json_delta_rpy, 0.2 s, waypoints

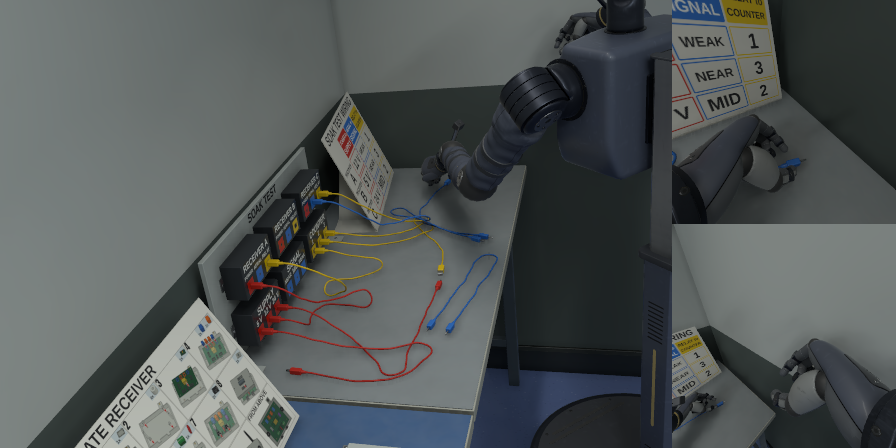R 535 -277 383, 41 52 -75, 89 -40 21, 13, tips 15 27 124, 15 66 126, 6 44 74, -10 40 66, -22 39 59. L 732 10 36, 33 -59 -74, -87 -49 0, 12, tips 15 -28 124, 15 -66 125, 6 -44 74, -10 -40 66, -21 -39 60. Base. Camera -1081 1211 953, 82 -37 -43, -47 -87 -15

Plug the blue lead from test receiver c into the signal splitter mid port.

{"right": {"position": {"x": 0.1, "y": 0.1, "z": 0.0}, "thumb": {"thumb_x": 0.3, "thumb_y": 0.4, "thumb_z": -0.2}, "index": {"index_x": -0.3, "index_y": 0.3, "index_z": -0.8}, "middle": {"middle_x": 0.4, "middle_y": 0.0, "middle_z": -0.6}, "ring": {"ring_x": 0.0, "ring_y": -0.3, "ring_z": -0.5}, "little": {"little_x": 0.3, "little_y": -0.1, "little_z": -0.6}}, "left": {"position": {"x": 4.0, "y": -7.1, "z": -16.8}, "rotation": {"roll": 0.1, "pitch": 0.0, "yaw": 0.0}, "thumb": {"thumb_x": 0.0, "thumb_y": -0.5, "thumb_z": 0.1}, "index": {"index_x": -0.2, "index_y": -0.4, "index_z": 0.0}, "middle": {"middle_x": 0.0, "middle_y": 0.4, "middle_z": 0.0}, "ring": {"ring_x": -0.1, "ring_y": -0.1, "ring_z": -0.2}, "little": {"little_x": 0.3, "little_y": 0.1, "little_z": 0.1}}, "base": {"forward": 0.1, "left": 0.0, "turn_left": 0.0}}
